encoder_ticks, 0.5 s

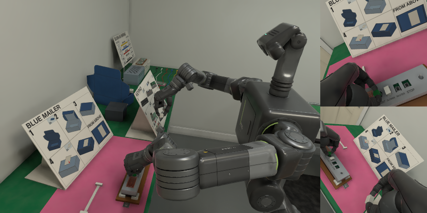R joints 67 59 -52 132 65 -85 44, 405 -191 218, 0 0 -100, 94 34 0, 5, tips 15 33 124, 16 61 125, 7 45 63, -10 43 56, -22 42 51. L joints 95 31 -117 113 -142 60 -68, 471 56 65, 3 -21 -98, -100 -7 -1, 2, tips 16 -35 124, 16 -59 126, 7 -45 62, -10 -43 56, -22 -42 51. Torso joints 311. Base. Camera 323 771 726, 9 -89 -44, -99 -13 8
2807,2721,1461,3544,2783,1085,2554,5,15,33,124,16,61,125,7,45,63,-10,43,56,-22,42,51,3124,2399,721,3336,433,2735,1274,2,16,-35,124,16,-59,126,7,-45,62,-10,-43,56,-22,-42,51,311,0,0,2048

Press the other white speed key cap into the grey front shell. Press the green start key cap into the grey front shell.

2807,2721,1461,3544,2783,1085,2554,0,17,49,119,18,46,119,7,45,63,-10,43,56,-22,42,51,3119,2397,721,3332,428,2734,1276,0,18,-51,119,18,-42,119,7,-45,62,-10,-43,56,-21,-41,51,311,0,0,2048
